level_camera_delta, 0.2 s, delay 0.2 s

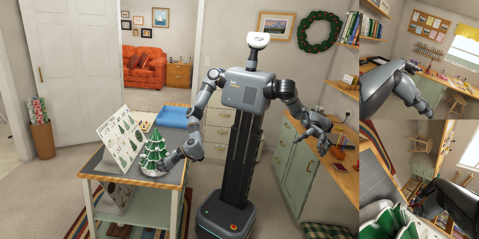R -75 733 1012, -76 47 46, -40 22 -89, 1, tips 17 33 124, 24 56 126, 6 45 65, -13 42 57. L 606 498 899, -75 46 -48, -43 22 88, 96, tips 17 13 122, 29 -106 123, 6 -107 125, -18 -107 121. Base. Camera 836, 2 41 91, 100 -5 0

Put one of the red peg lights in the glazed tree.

R499509505500500500499t502508498i499491497m500500500r500500500 L500500500 B500500500
